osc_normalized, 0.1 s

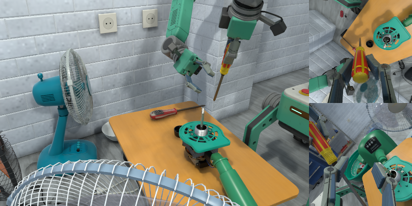R 490 -133 491, 14 98 -17, 52 -22 -83, 49. L 465 -69 583, -18 -42 -89, 58 68 -44, 24. Base. Camera 936 429 788, -40 -79 -46, -89 46 0

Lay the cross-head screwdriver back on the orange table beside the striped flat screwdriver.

[-0.051, -0.010, 0.038, 0.080, -0.145, 0.134, 0.16, -0.020, 0.021, -0.059, -0.086, 0.099, 0.067, 1.00, 0.000, 0.000, 0.000]
